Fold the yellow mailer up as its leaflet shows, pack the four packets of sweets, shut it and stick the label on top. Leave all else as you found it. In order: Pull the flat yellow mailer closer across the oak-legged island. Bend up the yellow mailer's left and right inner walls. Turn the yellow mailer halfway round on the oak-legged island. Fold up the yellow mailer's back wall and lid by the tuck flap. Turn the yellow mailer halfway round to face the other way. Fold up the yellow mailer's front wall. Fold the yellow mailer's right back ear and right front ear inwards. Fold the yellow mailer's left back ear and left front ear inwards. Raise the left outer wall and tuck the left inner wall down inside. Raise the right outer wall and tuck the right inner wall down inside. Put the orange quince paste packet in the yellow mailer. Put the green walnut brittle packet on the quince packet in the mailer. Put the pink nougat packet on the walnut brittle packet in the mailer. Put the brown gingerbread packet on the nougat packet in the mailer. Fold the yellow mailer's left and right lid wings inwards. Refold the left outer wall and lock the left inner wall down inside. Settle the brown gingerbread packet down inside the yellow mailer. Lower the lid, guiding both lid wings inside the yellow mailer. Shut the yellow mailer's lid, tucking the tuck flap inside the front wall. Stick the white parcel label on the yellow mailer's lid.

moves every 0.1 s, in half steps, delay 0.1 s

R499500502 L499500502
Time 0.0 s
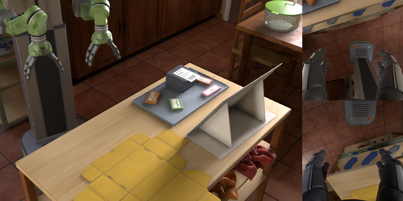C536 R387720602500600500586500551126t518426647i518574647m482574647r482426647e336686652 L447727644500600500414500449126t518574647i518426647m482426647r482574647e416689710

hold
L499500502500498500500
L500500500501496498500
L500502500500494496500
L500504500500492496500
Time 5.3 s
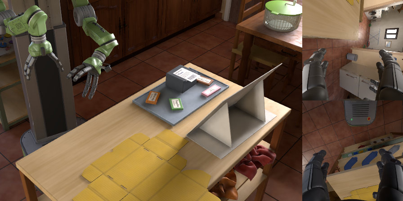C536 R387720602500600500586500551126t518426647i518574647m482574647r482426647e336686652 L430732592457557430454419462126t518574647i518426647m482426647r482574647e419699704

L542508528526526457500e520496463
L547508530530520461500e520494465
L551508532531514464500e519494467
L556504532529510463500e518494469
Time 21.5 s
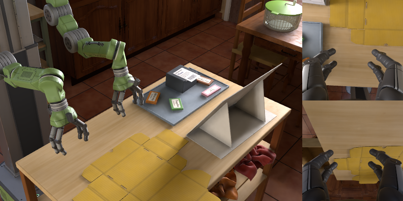C536 R435741506523595479565500576083t518447647i518546646m482546646r482454646e359693565 L484741563524595480435500424084t518553647i518454646m482454646r482546646e420698633

R551524487493500490500t500508500i500495497m500495497r500505497 L523524454492500491500t500492500i500505497m500505497r500495497
R551524487493500490500t500509497i500496495m500496495r500504495 L521526452492500491500t500492497i500504495m500504495r500496495
R550528489493500493500t500509493 L520528454493500493500t500491494
R547532491495500494500t500502499i500495498m500495498r500505498 L517532457493500493500t500497498i500504499m500504499r500496499
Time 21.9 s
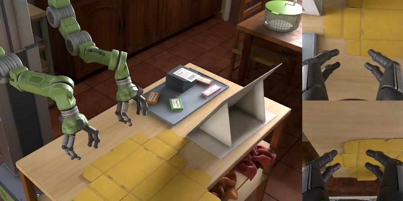C536 R446747503528593475566500575064t518459644i518538640m482538640r482462640e365694563 L489747552528593476435500424065t518542644i518462640m482462640r482538640e423699628

R544536494496498496500t500507502i500487496m500487496r500513496 L514536459t500493502i500513496m500513496r500487496
R543540496496500496500t500502496i500501499m500501499r500499499 L510540461t500498496i500500499m500500499r500500499
R538542497497500497500t500505498i500497500m500497500r500503500 L508542462497500497500t500495498i500503499m500503499r500497499
R533542499t500498497i500507501m500507501r500493501 L505542468t500502496i500493500m500493500r500507500
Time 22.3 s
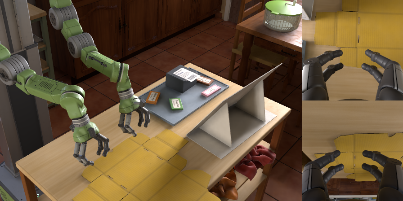C536 R457757501530592474565500576054t518463641i518534639m482534639r482466639e372693560 L493757543531592474435500424054t518537641i518466639m482466639r482534639e426698622

R520526501t500499498 L502526482t500501497
L500508494i500496500m500496500r500504500
hold
hold
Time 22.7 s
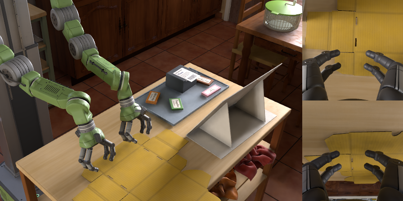C536 R458759501530591473565500576059t518462639i518537639m482537639r482463639e374693559 L493759541531591473435500424060t518538638i518462638m482462638r482538638e427698620

hold
hold
R500500500
R500500500
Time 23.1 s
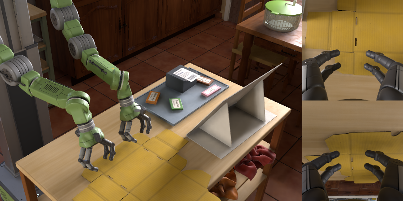C536 R459759501531591473565500576059t518462639i518538639m482538639r482462639e374693559 L493759541531591473435500424060t518538638i518462638m482462638r482538638e427698620

hold
hold
R497506500 L497506500
R496514498 L497514497500502500500
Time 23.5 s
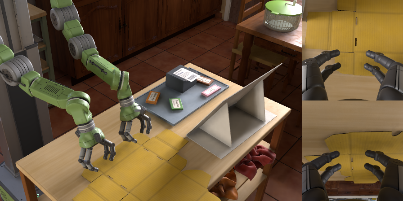C536 R459760501531591473565500576059t518462639i518538639m482538639r482462639e374693559 L493760541531591473435500424060t518538638i518462638m482462638r482538638e427698620

R497518497500502500500 L499518496
R497518497 L502516496
R496518498 L500518497
R497516500 L499516499500502500500
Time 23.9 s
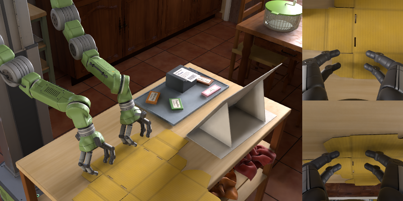C536 R458764500530591473566500575059t518462639i518538639m482538639r482462639e375694558 L493764540531591473434500425060t518538638i518462638m482462638r482538638e428698619

R497512500 L497510500
hold
Lr500501501
Rt500499500 Lm500500501
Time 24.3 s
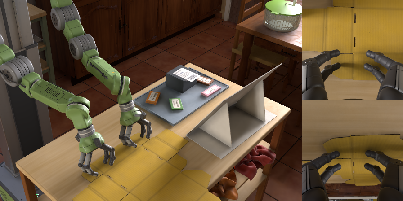C536 R458764500530591473566500575059t518463638i518538638m482538639r482462639e375693558 L493764539531591473434500425060t518538638i518462638m482462638r482537638e428697618

R497510503
R493508507 L493506507r500502501
R483504514500502500500 L484504512
R464504532t500499501i500501501 L465504530m500500501
R446504548t500499501 L448504547r500502501
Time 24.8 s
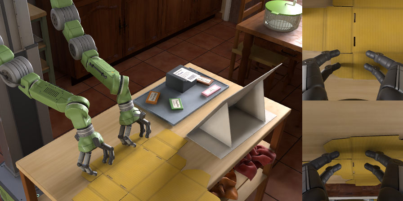C536 R456764502530591473567500575059t518462638i518537638m482538639r482462639e371696561 L490764542530591473434500425060t518538638i518462638m482462638r482538638e426700621

R438504556 L440504556500502500500m500500501
R438504556 L440504556
R441506554500502500500 L443504554e456528555
R442506552 L445506549e457526554
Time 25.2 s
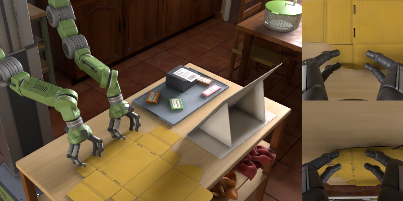C536 R441764515531591472567500574061t518461639i518538639m482538639r482462639e357702570 L477764554530591472433500426060t518538638i518462638m482462639r482539639e415706634

R443502551 L445504549500502500500
R442500552501502501500t500501500 L443500551m500500499r500499499
R441500554 L442500552
R443500551 L445500549
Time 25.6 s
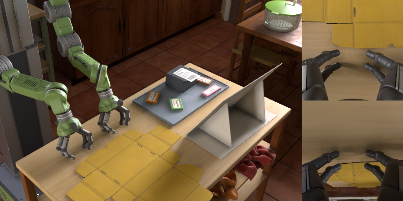C536 R429764526530591472568500573060t518462639i518538639m482538639r482462639e344704579 L465764565530591472432500426060t518538638i518462638m482462639r482538639e406709646

R459500536 L462500536501502501500
R480500519 L480500519
R493500507
hold
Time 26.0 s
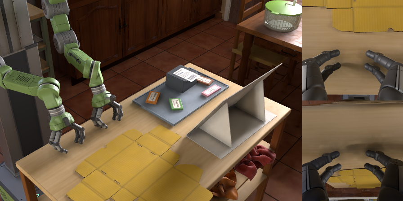C536 R425764530530591472568500573060t518462639i518538639m482538639r482462639e338704583 L461764568530591472432500427060t518538638i518462638m482462638r482538638e403710652

hold
hold
R510482493 L507482493
R520466484 L520464484
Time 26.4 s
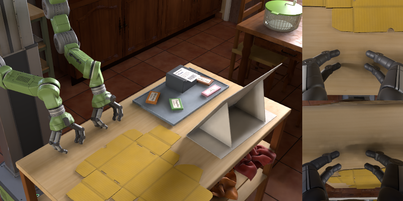C536 R426763529530591473568500573060t518462639i518538639m482538639r482462639e339704582 L462763568530591472432500427060t518538638i518462638m482462638r482538638e403709651

R526458478 L526458478
R525462479 L525462479
R516474488 L516474488
R503490497 L504490499
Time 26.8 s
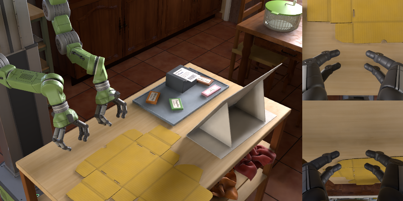C536 R431756525530592473568500573060t518462639i518538639m482538639r482462639e344702579 L467756563529591472432500427060t518538638i518462638m482462638r482538638e407707646

hold
hold
hold
hold
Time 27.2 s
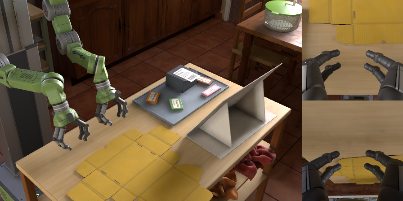C536 R431756525530591473568500573060t518462639i518538639m482538639r482462639e344702579 L467756564530591472432500427060t518538638i518462638m482462638r482538638e407707646

hold
L500502500
hold
hold
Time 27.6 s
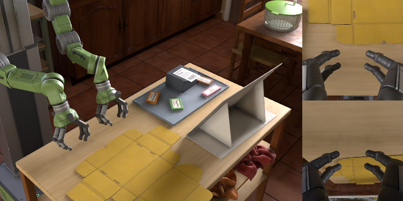C536 R431756525530591473568500573060t518462639i518538639m482538639r482462639e344702579 L467756563530591472432500427060t518538638i518462638m482462638r482538638e407707645

hold
Lt500502501i500498501m500498501r500501501
Lt500510506i500490506m500490506r500510506
Lt500523509i500480509m500480509r500520509
Lt500530506i500474507m500474507r500526507
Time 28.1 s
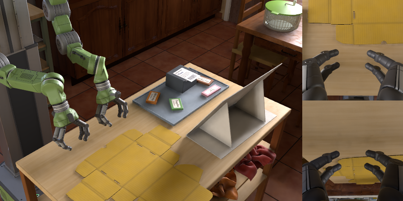C536 R431756525530591473568500573060t518462639i518538639m482538639r482462639e344702579 L467756563530591472432500427082t518549645i518452644m482452644r482549644e407707646

Lt500521503i500478503m500478503r500522503
Li500483500m500484500r500516500
Lt500505500i500491499
Lt500505499
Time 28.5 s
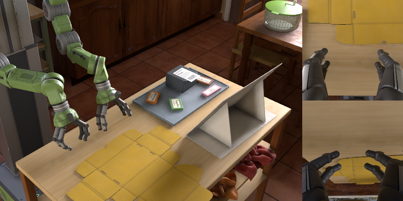C536 R431756525530591473568500573060t518462639i518538639m482538639r482462639e344702579 L467756563530591472432500427126t518572647i518426647m482427647r482574647e407707646

hold
Lt500501500
Rt500498501i500501501m500502501r500498501
Rt500490505i500509505m500510505r500490505
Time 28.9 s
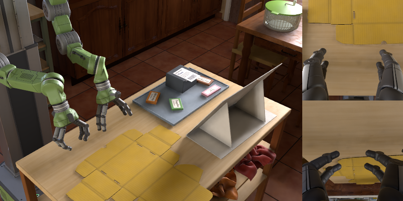C536 R431756525530591473568500573062t518461640i518539640m482539640r482461640e344702579 L467756563530591472432500427126t518575647i518426647m482426647r482574647e407707646

Rt500477508i500519508m500520508r500480508
Rt500470506i500526507m500526507r500474507
Rt500479503i500523503m500523503r500477503
Ri500517500m500517500r500483500
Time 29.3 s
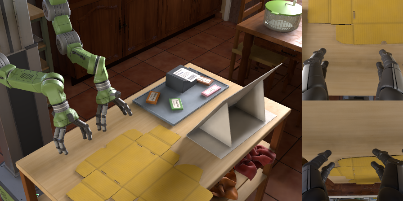C536 R431756525530591473568500573122t518430647i518568647m482568647r482432647e344702579 L467756563530591472432500427126t518574647i518426647m482426647r482574647e407707646

Rt500495500
Rt500495499
hold
Rt500499500
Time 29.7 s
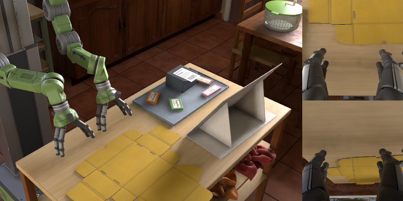C536 R431756525530591473568500573126t518426646i518574647m482574647r482426647e344702579 L467756563530591472432500427126t518574647i518426647m482426647r482574647e407707646

R512498489t500509500i500494500m500494500r500506500 L510496490t500494500i500506500m500505500r500494500
R535496470t500513500i500488500m500488500r500512500 L533496471500498500500t500488500i500511500m500511500r500489500
R554496455500498500500t500511500m500489500r500511500 L549494456500496500500i500512500m500511500r500489500
R559496449500496500500t500508499i500490499m500489499r500511499 L554494452500496500500t500491499i500511499m500510499r500490499
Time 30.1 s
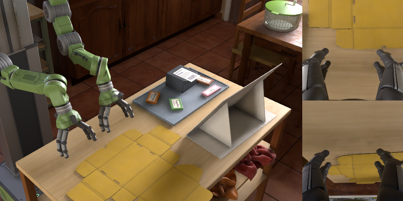C536 R439755518530592473567500574109t518438647i518563647m482562647r482437647e352701574 L474755556530591473433500426109t518563647i518438647m482438647r482562647e412706639

R558494451499496499500t500506500i500490500m500489500r500511500 L554494455499496499500t500494499i500511499m500510499r500490499
R555492453499496499500t500505500i500496500m500496500r500504500 L552494456499496499500t500494500i500505500m500504500r500496500
R554492455t500505500i500495500m500496500r500504500 L551494458t500494500i500504500m500505500r500495500
R554496455499496499500t500498500i500495500m500495500r500505500 L551496458499498499500t500502501i500507501m500506501r500494501
